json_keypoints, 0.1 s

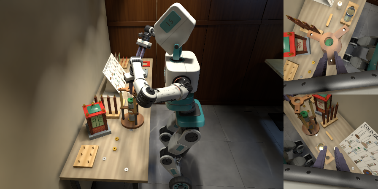R 360 -279 367, 36 35 -87, 71 -71 0, 28. L 364 111 311, 13 -22 -97, -86 -50 0, 25. Base. Camera 215 1249 1060, 7 -83 -56, -100 -6 -3
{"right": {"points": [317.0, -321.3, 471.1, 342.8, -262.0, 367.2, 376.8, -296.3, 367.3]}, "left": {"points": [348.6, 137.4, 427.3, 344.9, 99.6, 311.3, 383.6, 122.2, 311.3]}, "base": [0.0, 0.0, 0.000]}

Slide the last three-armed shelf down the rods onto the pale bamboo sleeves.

{"right": {"points": [316.9, -321.2, 470.9, 342.7, -262.0, 366.9, 376.7, -296.2, 367.1]}, "left": {"points": [348.6, 137.3, 424.0, 351.8, 103.5, 308.0, 376.9, 118.1, 308.0]}}
